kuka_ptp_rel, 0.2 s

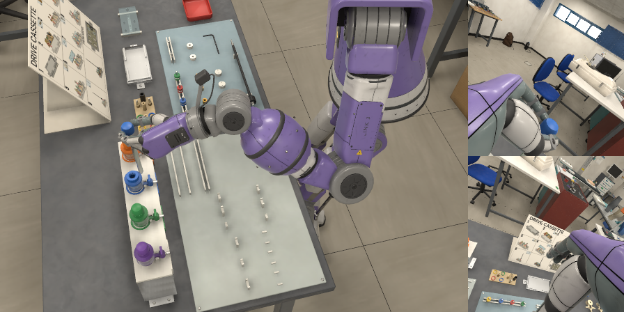R joints 119 24 -77 123 -100 103 -84, 356 3 480, 0 0 -100, 100 0 0, 96, tips 15 -12 123, 21 106 124, 4 106 125, -13 107 122. L joints 4 30 18 130 15 -61 94, 469 352 346, 82 -39 -42, -44 -90 -1, 10, tips 15 -29 124, 15 -64 125, 7 -45 63, -10 -43 56. Torso joints 533. Base. Camera 191 944 1141, 6 -57 -82, -99 -11 0

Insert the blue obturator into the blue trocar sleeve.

R: PTP_REL {A1 0.01, A2 0.06, A3 0.03, A4 0.09, A5 0.03, A6 0.01, A7 0.04}
L: PTP_REL {A1 1.85, A2 -0.25, A3 -1.01, A4 -2.52, A5 -0.25, A6 1.02, A7 -0.10}
L: GRIP(0.0)
